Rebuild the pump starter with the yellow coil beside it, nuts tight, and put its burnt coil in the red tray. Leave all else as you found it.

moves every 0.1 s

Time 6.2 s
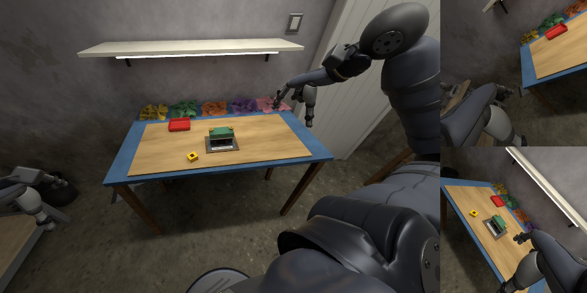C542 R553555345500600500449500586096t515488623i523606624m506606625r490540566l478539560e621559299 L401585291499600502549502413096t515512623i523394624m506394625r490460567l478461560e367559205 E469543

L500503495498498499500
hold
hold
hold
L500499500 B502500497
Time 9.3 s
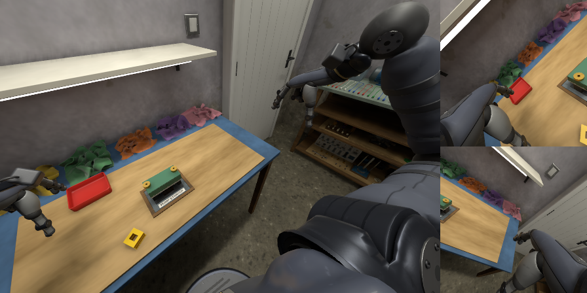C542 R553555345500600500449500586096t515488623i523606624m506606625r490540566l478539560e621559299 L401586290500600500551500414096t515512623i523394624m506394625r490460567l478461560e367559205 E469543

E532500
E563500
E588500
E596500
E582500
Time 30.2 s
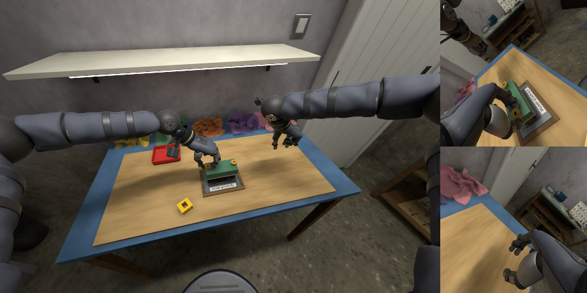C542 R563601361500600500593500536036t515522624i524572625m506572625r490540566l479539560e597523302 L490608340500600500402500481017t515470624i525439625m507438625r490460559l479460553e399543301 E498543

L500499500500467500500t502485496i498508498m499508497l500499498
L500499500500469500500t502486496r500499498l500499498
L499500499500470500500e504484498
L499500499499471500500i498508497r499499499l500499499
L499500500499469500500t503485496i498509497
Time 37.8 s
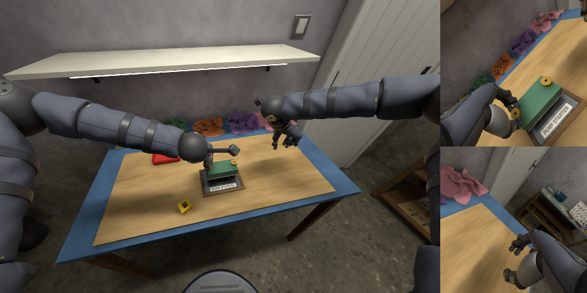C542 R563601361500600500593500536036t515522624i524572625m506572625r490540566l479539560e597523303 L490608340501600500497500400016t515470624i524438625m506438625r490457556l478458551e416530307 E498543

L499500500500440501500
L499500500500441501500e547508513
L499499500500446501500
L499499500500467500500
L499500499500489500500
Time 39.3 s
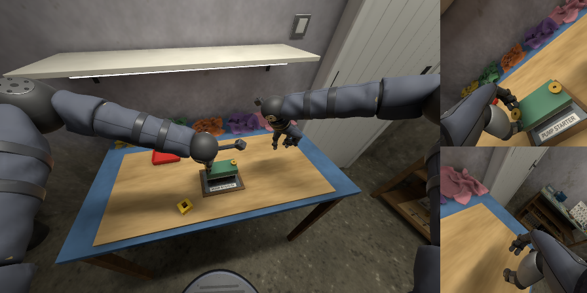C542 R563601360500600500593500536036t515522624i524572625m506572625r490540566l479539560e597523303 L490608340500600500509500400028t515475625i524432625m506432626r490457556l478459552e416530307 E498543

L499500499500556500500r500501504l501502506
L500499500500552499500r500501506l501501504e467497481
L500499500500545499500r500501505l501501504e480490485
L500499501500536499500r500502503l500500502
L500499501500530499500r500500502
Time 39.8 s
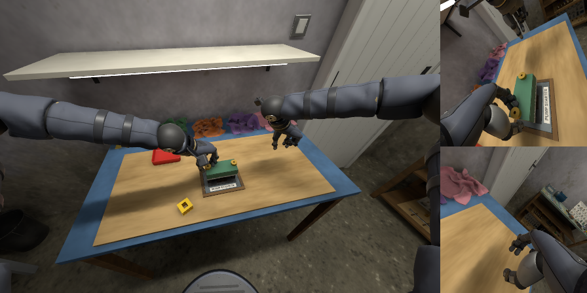C542 R563601361500600500593500536036t515522624i524572625m506572625r490540566l479539560e597523303 L489608339499600500428499431029t515475625i524431625m506432626r490460565l479461559e402527299 E498543

L500499502500528499500r500500501e494509499
L500499502500528499500e489529502
L500500500500531500500e487545504
L499501499500533500500
L499501500500534500500
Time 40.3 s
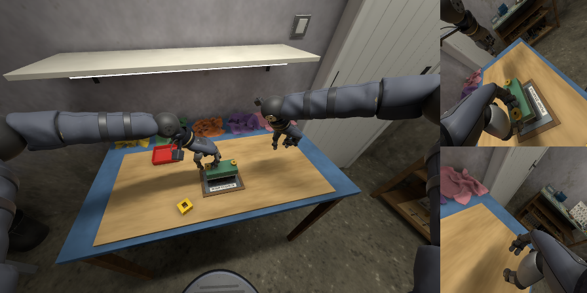C542 R563601360500600500593500536036t515522624i524572625m506572625r490540566l479539560e597523303 L489608340500600500402499479029t515475625i524431625m506432626r490460566l478461559e398542300 E498543

L501500500500539500500
L501500500500547500500e525522517
L501500500500553499500
L501500500500557499500e544511522
L500500500501560500500
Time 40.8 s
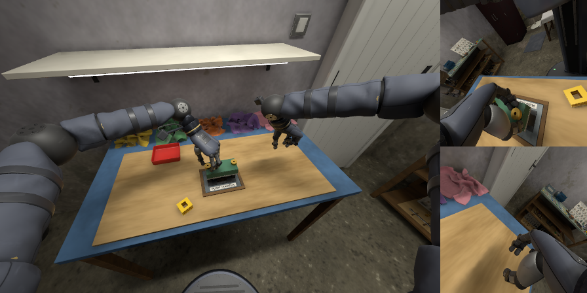C542 R563600360500600500593500536036t515522624i524572625m506572625r490540566l479539560e597523302 L490607340500600499415501553029t515475625i524431625m506432626r490460566l478461559e412552309 E498543

L500500500501561501500e555500518
L500500499500549501500
L500499500500526501500
hold
hold
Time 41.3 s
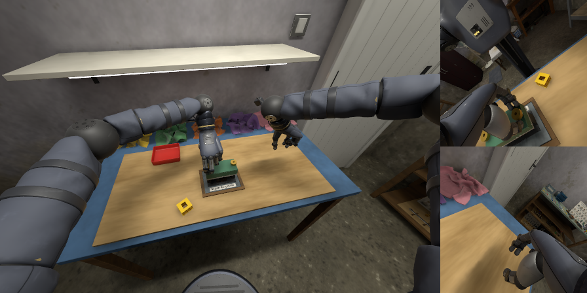C542 R563601360500600500593500536036t515522624i524572625m506572625r490540566l479539560e596523303 L489608340500600499478501598029t515475625i524431625m506432626r490460566l478461559e429553314 E498543

hold
L501500500
hold
L501500500
hold
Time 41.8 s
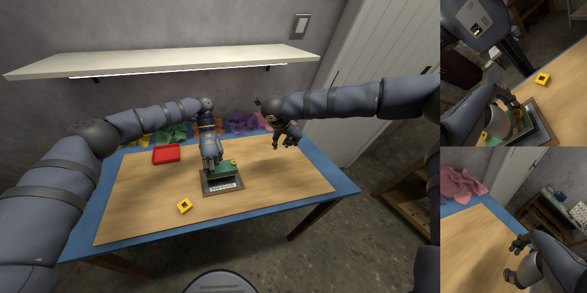C542 R563601361500600500593500536036t515522624i524572625m506572625r490540566l479539560e597523303 L490608340500600500478500598029t515475625i524431625m506432626r490460566l478461559e430553314 E498543

hold
hold
Lt500496500i500503500m501504500
L500500500t500494500i500505500m501505500
L500500500500499500500i500505500m500506500
Lt500499500i500505500m500506500
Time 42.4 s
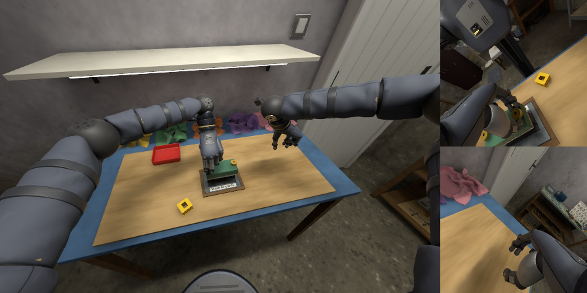C542 R563601360500600500593500536036t515522624i524572625m506572625r490540566l479539560e597523303 L490608340500600500477500597021t515472625i524436625m507436626r490460566l478461559e430553314 E498543

L500500500500499500500i500505500m500501500
L500500500500495500500t500494498i499502499m500503498
L500500500500477500500t501485496i499505498m499506497r500500498l501500498e478498495
L500500500501457500500t502479493i498508497m499509496r500500497
L499500500501446500500r500500497l501500497e449498484
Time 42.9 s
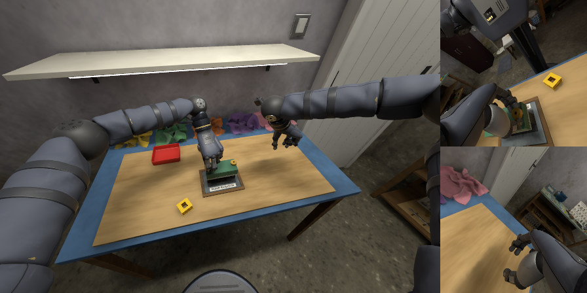C542 R563601360500600500593500536036t515522624i524572625m506572625r490540566l479539560e597523302 L490608340499600500446499584017t515470624i524437625m506439625r490460564l479461558e421553312 E498543

L499500499500442499500t503480494i498509497r500500497
Re500500500 L500499499500443499500t503479493i498511496m500509496r500500497l500500498e454489478
L500499499500446500500r500500497l500500498
L501499499500453500500r500500497l500499498e475473483
L501499499500461499500r500499497l500499498e486467487
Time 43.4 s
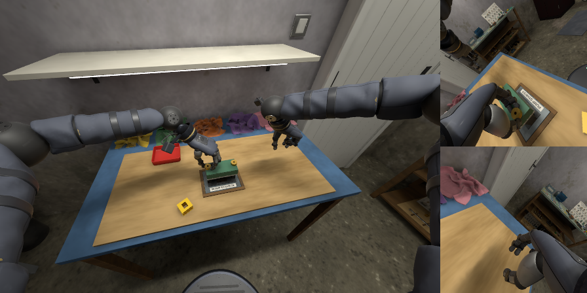C542 R563601360500600500593500536036t515522624i524572625m506572625r490540566l479539560e597523303 L490608340499600500400499508016t514470624i524437625m506439625r490460560l479461555e400546302 E498543

L501499499500465499500
L501499499500467500500t505478493r500499498l500499498
L501499499500470500500
L501500499501472501500e506482499
L501500499501472501500r499499499l500499499
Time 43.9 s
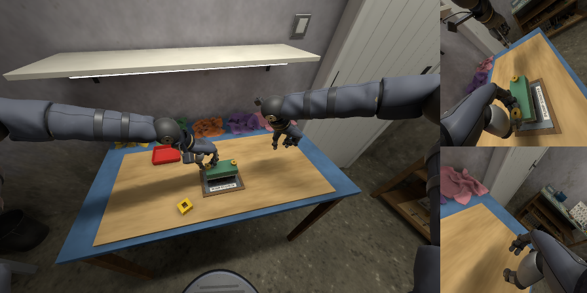C542 R563601360500600500593500536036t515522624i524572625m506572625r490540566l479539560e597523302 L490608340501600499414500448016t514470624i524438625m506439625r490459557l478459552e400530299 E498543

L501500499500470501500
L501500499500466501500
L502500500501461501500
L502499500501455501500e527501516
L502499500500448501500
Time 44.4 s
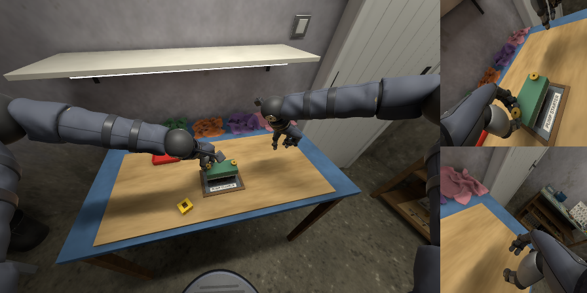C542 R563601360500600500593500536036t515522624i524572625m506572625r490540566l479539560e597523303 L490608340501600499471500404016t514469624i524437625m506438625r490458556l478458551e407531303 E498543

L502500500500443501500e549498521
L502499501501441502500
L501499501501441502500e553506517
L501500501500441501500
L501499501500449501500e538511509
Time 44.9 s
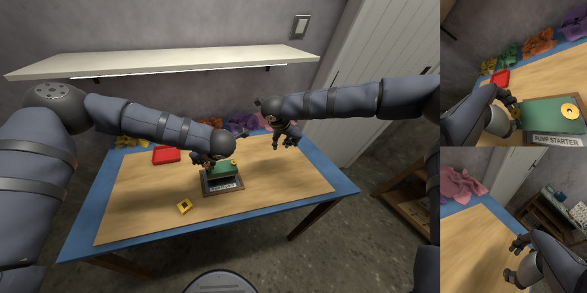C542 R563601361500600500593500536036t515522624i524572625m506572625r490540566l479539560e597523303 L489608340501600500562499421016t514469624i524437625m506438625r490458556l478458551e431534313 E498543

L501499501500472502500
hold
L501499501500499501500
hold
Lt503487496i499507498m500505498r500499500
L501499501500501501500t501498500i500501500m500501500r500499500
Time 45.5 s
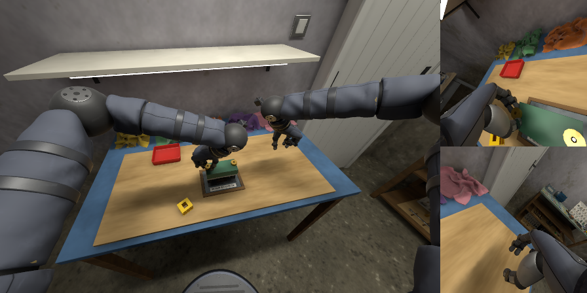C542 R563601361500600500593500536036t515522624i524572625m506572625r490540566l479539560e597523303 L490608340500600500586500448017t514469624i524437625m506438625r490458556l478458551e437535314 E498543

L500499501500508501500t500501500i500499500m500499500r500501500
L500500501500526500500t500502500i500498500m500498500r500501500
L500500501500543500500t500503500i500497500m500497500e472489493
L500499500500553500500t500504500i500496500m500496500r500500501l500501501
L499499500500558500500t501504500m500496500r500501504e453492485
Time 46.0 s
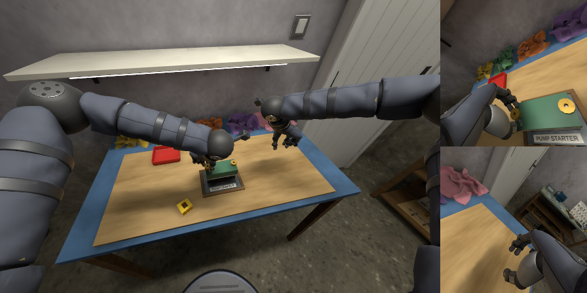C542 R563601360500600500593500536036t515522624i524572625m506572625r490540566l479539560e597524303 L490608340500600499545499411025t514473625i524433625m506434625r490459556l478458551e425532311 E498543

L499500500500560500500t501502500l501502505
L499500500501559500500r500501507l501501503e450501479
L500500500501555499500l501501505
L500500500500551500500r500500504l500501504e471493482
L499500500500542500500r500500502l500501504
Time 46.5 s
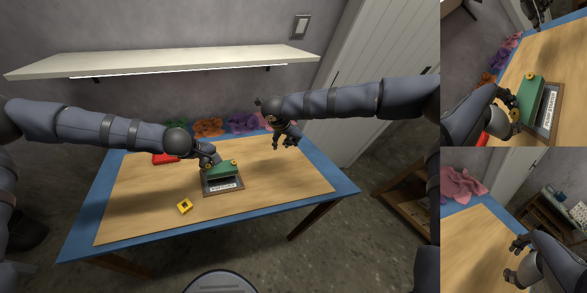C542 R563601361500600500593500536036t515522624i524572625m506572625r490540566l479539560e597523303 L490608339499600499445499417029t515475625i524431625m506431625r490460564l479461557e403530301 E498543

L500498502500533499500l500500502e493491492
L500499502500528499500r500500501
L500499502500527499500
L500500501500529500500e488530502
L500500500500532500500e488549505
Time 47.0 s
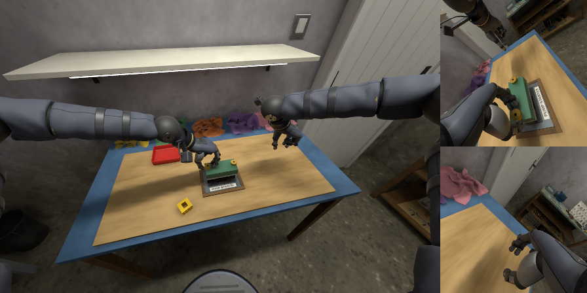C542 R563601361500600500593500536036t515522624i524572625m506572625r490540566l479539560e597523303 L490607340500600500409500459029t515475625i524431625m506431625r490460566l478461559e399534300 E498543

L499501500500533500500
L499501500500535500500
L500500500500542500500
L501500500500549500500e527521517
L501501500501554500500
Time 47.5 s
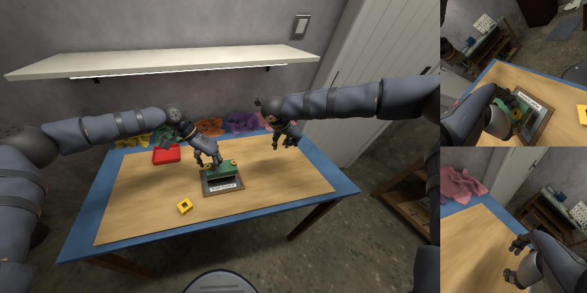C542 R563601361500600500593500536036t515522624i524572625m506572625r490540566l479539560e597524303 L490608340500600499402500521029t515475625i524431625m506431625r490460566l478461559e404552305 E498543

L500500500501558500500e547509522
L500500499500560500500
L501500499500560500500e555498517
L500500500500543501500
L500499501500519501500
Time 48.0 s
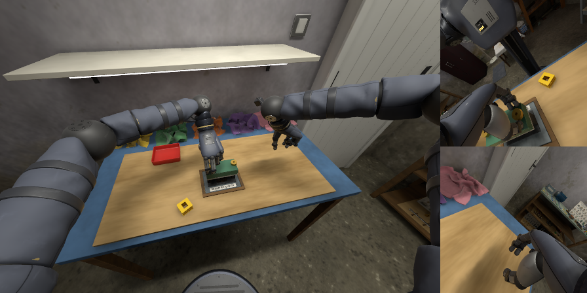C542 R563601360500600500593500536036t515522624i524572625m506572625r490540566l479539560e597523303 L490608339501600499470501595029t515475625i524431625m506431625r490460566l478461559e429554314 E498543

L498500500501504501500
hold
L499500500
Lt500498500i500501500m501502500
Lt500494500i500505500m501505500
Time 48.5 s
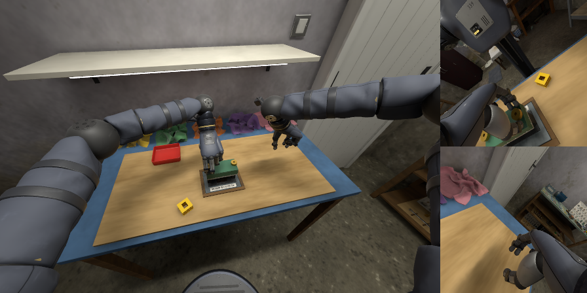C542 R563601361500600500593500536036t515522624i524572625m506572625r490540566l479539560e597523303 L490608340500600500478500597029t515475625i524432625m506431625r490460566l478461559e430554314 E498543

Lm500505500
L499500500500499500500t500495500i500505500m500505500
Lt500501500i500505500m500505500
L500500500500499500500i500503500m500503500
L500500500500498500500t501491498i499502499m500503499
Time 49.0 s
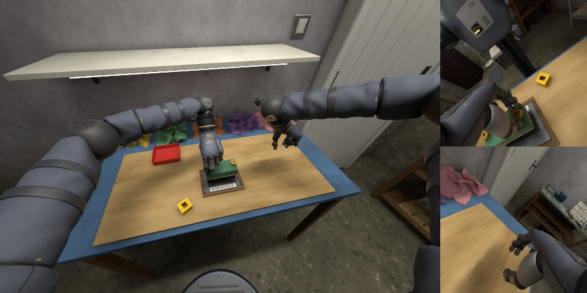C542 R563601361500600500593500536036t515522624i524572625m506572625r490540566l479539560e597523303 L490608340500600500477500597020t514473625i524438626m507438626r490460566l478461559e429554314 E498543

L500500500500483500500t502481495i498505498m499505497r500500497l501500497
L500500501500462500500t503475492i498509497m499509496e466500492
L499500500500448500500i498510497m499509496r500500497
L499500499500443500500t502482494i499510497m500507497r500500497l501500498e448496481
L500500499500443500500t502483495l501499498
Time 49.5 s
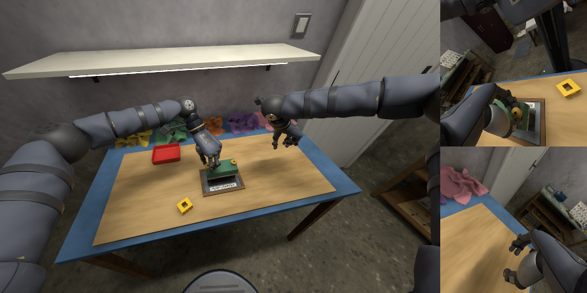C542 R563600360500600500593500536036t515522624i524572625m506572625r490540566l479539560e597523302 L490607340499600500420499559017t514469624i524437625m506438625r490460562l479461556e412553309 E498543

L500500499500445500500t503481494m500508497r500500497l500500498e459484478
L501500499500451499500t504478493i498511497m500510496r500500497l500500498
L501499499501459499500l500500498e482472486
L501499499501464500500m500509496r500499498l500499498
L501500499500466500500r500499498l500499498e499465493
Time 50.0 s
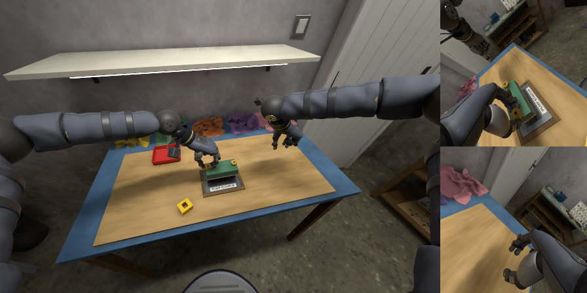C542 R563601360500600500593500536036t515522624i524572625m506572625r490540566l479539560e597523303 L490608340500600500402500478016t513469624i525438626m506438625r490460558l479460553e398541300 E498543

L501500499500469500500
L501500499500471500500e513465498
L501500499500472501500t505478492i497510496r500499499l500499499
L501500499500472501500
L501500499500467501500
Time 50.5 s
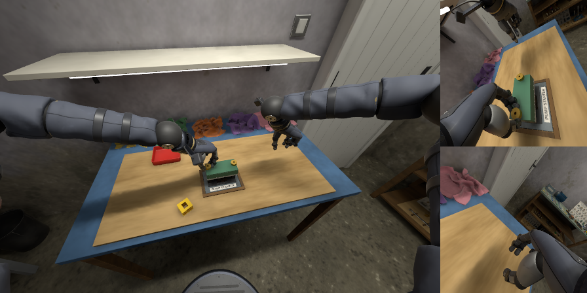C542 R563601360500600500593500536036t515522624i524572625m506572625r490540566l479539560e597523303 L489608340500600499428500430016t513469624i524438625m506438625r490459556l478458551e402527299 E498543

L501500500501461501500t506478493r499498499
L501500500501457501500e524501514
L502500500500451501500
L502500501500444501500e547498520
L502500501500441501500
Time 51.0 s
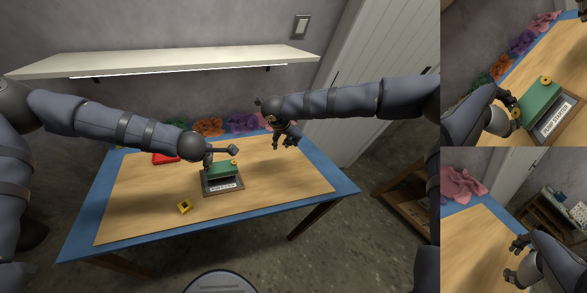C542 R563601361500600500593500536036t515522624i524572625m506572625r490540566l479539560e597523303 L490608340501600499506499400017t514469624i523437625m506438625r490457556l478458551e416528306 E498543

L501499501501441502500e554504517
L501500501500441502500
L501500501500444502500e544512511
L501499500500465501500
L501500500500487501500
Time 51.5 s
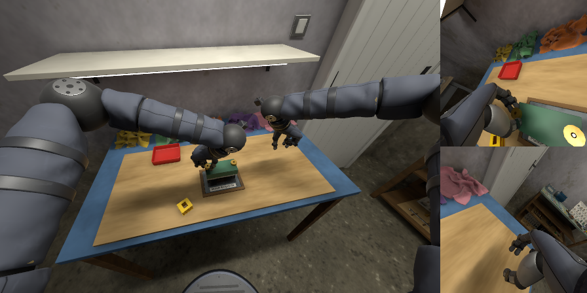C542 R563601361500600500593500536036t515522624i524572625m506572625r490540566l479539560e597523303 L490608340501600500583500444017t514469624i523437625m506438625r490457556l478458551e437532313 E498543

hold
hold
Lt503484495i499509497m500507497
L500500501500504501500t501494499i500503499m500503499
L500500501500520500500t500501500i500499500m500499500
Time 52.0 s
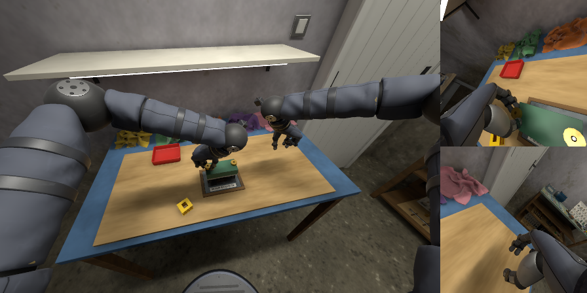C542 R563601361500600500593500536036t515522624i524572625m506572625r490540566l479539560e597523303 L490608340500600500584500446017t514470625i524437625m506438625r490457556l478458551e438532313 E498543

L500500501500538500500t500502500i499498500m500498500e476490494
L500500501500551500500t500503500i499497500m500497500
L500500501500558500500t500504500i500496500m500496500e455492487
L500499500500560500500t500504500m500495500r500502504l500502504
L499499499500559500500m500497500r500501504l500501503e449500480
